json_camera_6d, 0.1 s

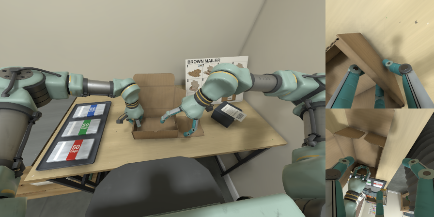R 57 55 468, -47 56 68, -24 66 -71, 119, tips 0 -73 147, 57 33 147, -56 32 147. L -145 87 619, -2 70 72, -100 -6 3, 4, tips 0 15 149, 5 -5 141, -7 -4 140. Base. Camera 531, 0 -70 -72
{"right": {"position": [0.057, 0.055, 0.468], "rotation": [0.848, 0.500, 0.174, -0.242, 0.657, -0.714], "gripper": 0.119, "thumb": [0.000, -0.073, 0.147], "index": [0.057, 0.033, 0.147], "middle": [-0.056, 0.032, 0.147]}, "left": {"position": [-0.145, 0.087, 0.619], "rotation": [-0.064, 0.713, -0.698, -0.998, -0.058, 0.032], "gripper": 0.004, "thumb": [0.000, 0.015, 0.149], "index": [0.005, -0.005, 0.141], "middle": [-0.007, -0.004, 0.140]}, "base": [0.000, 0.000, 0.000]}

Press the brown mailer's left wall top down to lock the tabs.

{"right": {"position": [0.047, 0.060, 0.464], "rotation": [0.908, 0.371, 0.194, -0.164, 0.743, -0.649], "gripper": 0.099, "thumb": [0.000, -0.063, 0.147], "index": [0.046, 0.027, 0.147], "middle": [-0.046, 0.027, 0.147]}, "left": {"position": [-0.145, 0.087, 0.618], "rotation": [-0.063, 0.714, -0.698, -0.998, -0.057, 0.033], "gripper": 0.000, "thumb": [0.000, -0.002, 0.140], "index": [-0.005, 0.003, 0.132], "middle": [0.001, 0.005, 0.133]}, "base": [0.000, 0.000, 0.000]}
